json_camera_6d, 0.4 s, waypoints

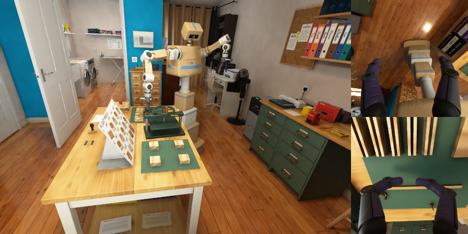R -249 -51 1545, -5 91 42, -8 -42 91, 25, tips 0 -21 130, 0 20 131. L 496 -478 1779, -5 91 42, -69 27 -67, 126, tips 0 75 146, 0 -74 147. Base. Camera 1464, 5 -91 -41
{"right": {"position": [-0.249, -0.051, 1.545], "rotation": [-0.996, -0.009, -0.091, -0.079, -0.418, 0.905], "gripper": 0.025, "thumb": [0.000, -0.021, 0.130], "index": [0.000, 0.020, 0.131]}, "left": {"position": [0.496, -0.478, 1.779], "rotation": [0.724, 0.317, -0.613, -0.688, 0.274, -0.671], "gripper": 0.126, "thumb": [0.000, 0.075, 0.146], "index": [0.000, -0.074, 0.147]}, "base": [0.000, 0.000, 0.000]}

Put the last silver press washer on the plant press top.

{"right": {"position": [-0.206, -0.010, 1.524], "rotation": [-0.977, 0.051, -0.209, -0.211, -0.414, 0.885], "gripper": 0.025, "thumb": [0.000, -0.022, 0.130], "index": [0.000, 0.020, 0.131]}, "left": {"position": [0.496, -0.479, 1.779], "rotation": [0.724, 0.317, -0.613, -0.689, 0.275, -0.671], "gripper": 0.126, "thumb": [0.000, 0.075, 0.146], "index": [0.000, -0.074, 0.147]}, "base": [0.000, 0.000, 0.000]}
